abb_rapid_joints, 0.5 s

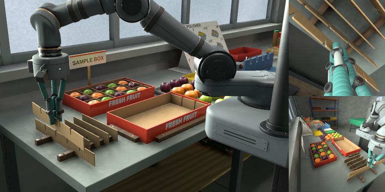R joints -46 1 47 62 -24 84 26, 499 442 100, 0 0 -100, -9 -100 0, 8. Torso joints 693. Base. Camera -339 911 497, 66 -67 -33, -71 -71 1
MoveAbsJ [-45.6,0.7,47.2,62.2,-23.9,83.7,26.0], vmax, fine, tool0;
g_MoveTo 8.0;
Set_torso [693.0];
Set_base [0.0,0.0,0.0];

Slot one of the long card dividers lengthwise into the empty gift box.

MoveAbsJ [-47.4,13.1,31.9,89.6,-18.3,69.4,41.8], vmax, fine, tool0;
g_MoveTo 7.7;
